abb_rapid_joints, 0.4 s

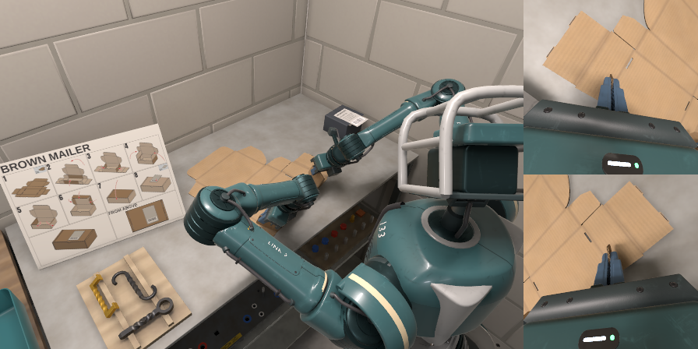R joints 119 42 -122 123 -115 64 -75, 486 -166 61, 56 -2 -82, -24 -96 -14, 2. L joints 119 24 -118 122 -107 78 -46, 442 102 61, 52 18 -84, 52 -84 14, 2. Torso joints 314. Base. Camera -59 533 825, 57 -48 -67, -65 -76 0
T_ROB_R: MoveAbsJ [119.0,42.0,-122.4,123.0,-115.1,64.3,-75.4], vmax, fine, tool0;
T_ROB_R: g_MoveTo 2.3;
T_ROB_L: MoveAbsJ [118.7,23.6,-117.7,122.5,-106.6,77.8,-46.4], vmax, fine, tool0;
T_ROB_L: g_MoveTo 2.3;
Set_torso [313.8];
Set_base [0.0,0.0,0.0];

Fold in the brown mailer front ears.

T_ROB_R: MoveAbsJ [119.2,36.2,-121.2,121.2,-110.1,60.8,-94.8], vmax, fine, tool0;
T_ROB_R: g_MoveTo 0.0;
T_ROB_L: MoveAbsJ [119.9,30.8,-120.0,124.0,-108.7,67.2,-79.2], vmax, fine, tool0;
T_ROB_L: g_MoveTo 0.4;
